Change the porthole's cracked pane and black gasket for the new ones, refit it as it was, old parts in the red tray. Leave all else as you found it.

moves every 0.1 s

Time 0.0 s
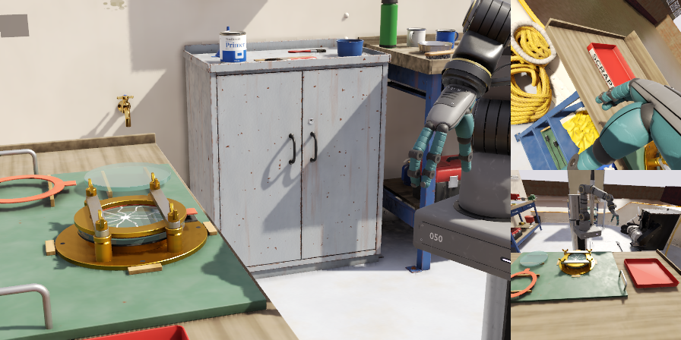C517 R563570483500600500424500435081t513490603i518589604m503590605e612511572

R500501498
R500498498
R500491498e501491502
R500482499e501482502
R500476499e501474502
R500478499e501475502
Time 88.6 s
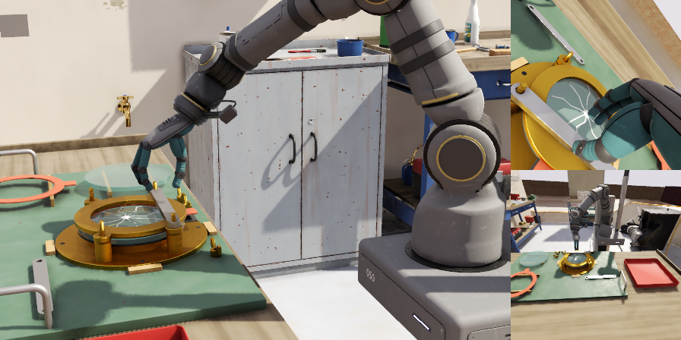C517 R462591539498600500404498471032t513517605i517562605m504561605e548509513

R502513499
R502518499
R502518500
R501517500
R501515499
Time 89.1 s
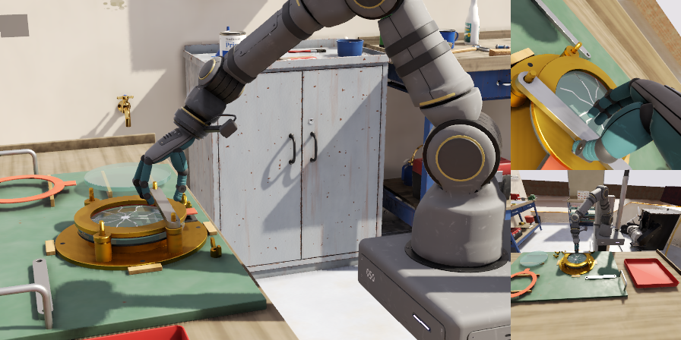C517 R462597539499600500404499471032t513517605i517562605m504561605e546511515

R501510498
hold
hold
Rt500503500i501497500m500497500
Rt500505500i501495500m500495500
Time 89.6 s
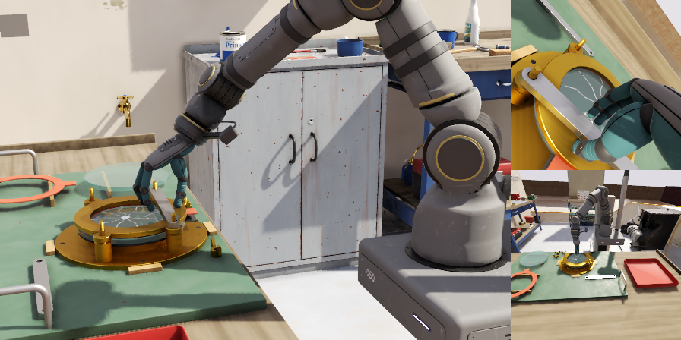C517 R462599539499600500404499471030t513518605i518560605m504560605e545511515

R501500500t500505500m500495500
Rt500505500i500495500m500495500
Rt500505500i500495500m500495500
Rt500505500i500495500m500495500
Rt500505500i500495500m500495500
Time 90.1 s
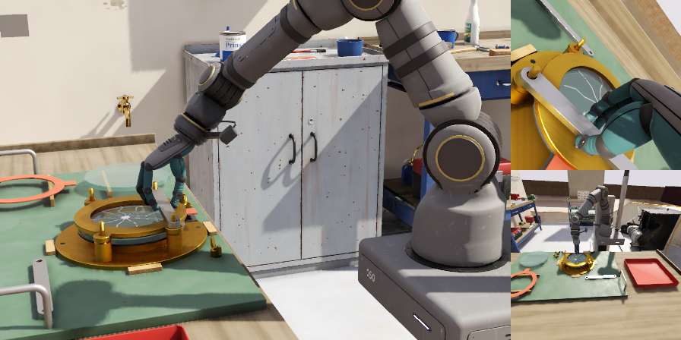C517 R462599539499600500404499471018t513523605i518553606m504553606e544511515

Rt500505498i500497499m500499499
Rt501514496i499492497m500496498
Rt502522492i499487495m500493497
Rt502525490i499485494m500492496
Rm500491496
Ri499485494
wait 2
R501496499
R501493499
R501490499
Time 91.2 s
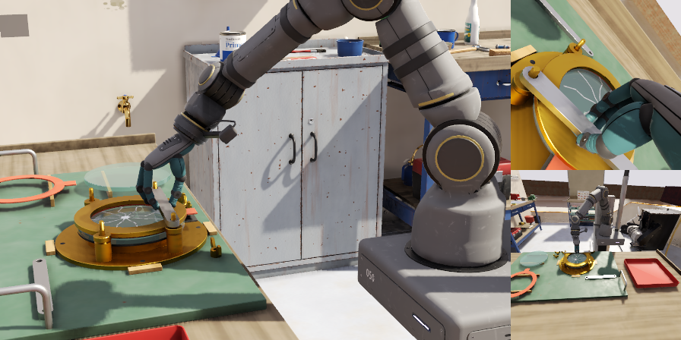C517 R462599539499600499404499471014t513526604i518552605m503553605e545511515

R502489500500500500500
R502489500
R502488499
R501487499
R501487499
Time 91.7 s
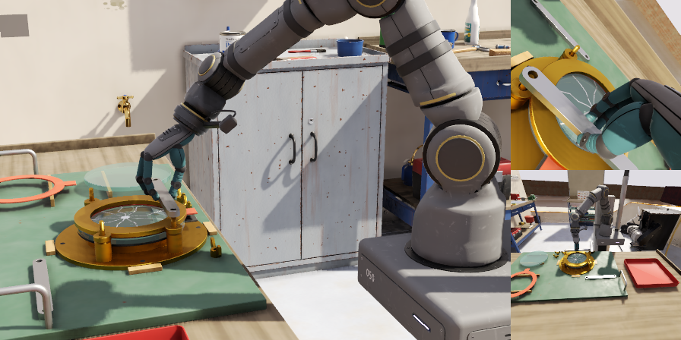C517 R462594539499600499404499471014t513526604i518552605m503553605e546510514

R501486499
R502485500
R502488500
R502492500
hold
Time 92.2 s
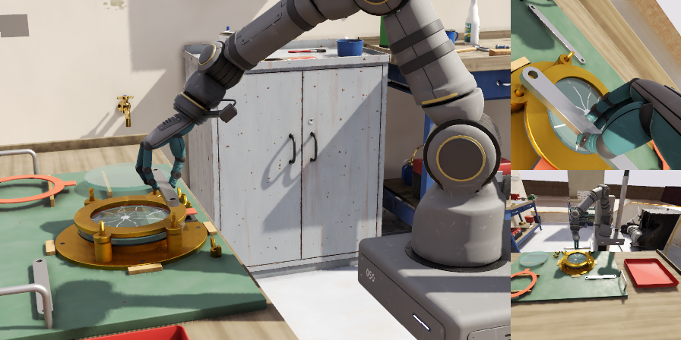C517 R462590539499600499404499471014t513526604i518552605m503553605e548509513

hold
R501498499
hold
R500498497
R496495485
R491492470
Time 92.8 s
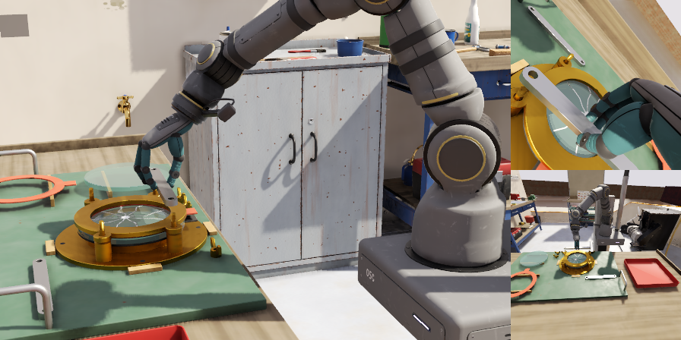C517 R461590537499600499404499471014t513526604i518552605m503553605e548509513

R485493452
R481496440
R478498433
R477499429
R476499428
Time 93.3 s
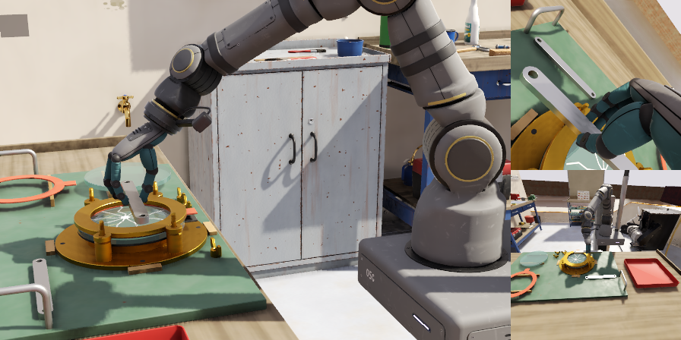C517 R453589516499600500404499471014t513526604i518552605m503553605e547509507

R476499428
R476500428
R477501430
R480512436
R483524446501500501500
